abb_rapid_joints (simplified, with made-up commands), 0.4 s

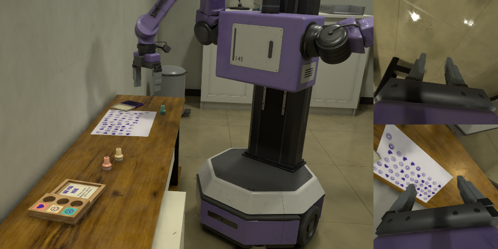R joints 165 -16 -19 138 45 -44 -31, 346 -314 166, 0 0 -100, 0 100 0, 94. L joints 42 125 117 122 -65 -69 76, 310 554 132, 10 14 -99, -79 61 0, 44. Torso joints 374. Base. Camera 1275 675 502, -72 -61 -34, -66 75 3
T_ROB_R: MoveAbsJ [165.1,-16.5,-18.8,137.6,45.2,-44.1,-31.3], v10, fine, tool0;
T_ROB_R: g_MoveTo 94.0;
T_ROB_L: MoveAbsJ [41.9,125.2,116.8,122.4,-65.3,-68.8,75.6], v10, fine, tool0;
T_ROB_L: g_MoveTo 44.2;
Set_torso [374.2];
Set_base [0.0,0.0,0.0];

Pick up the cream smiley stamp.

T_ROB_R: MoveAbsJ [165.1,-16.4,-18.8,137.6,45.2,-44.0,-31.4], v100, fine, tool0;
T_ROB_L: MoveAbsJ [41.8,124.9,117.0,122.2,-65.4,-68.8,75.9], v150, fine, tool0;
Set_base [-0.7,0.0,-4.0];
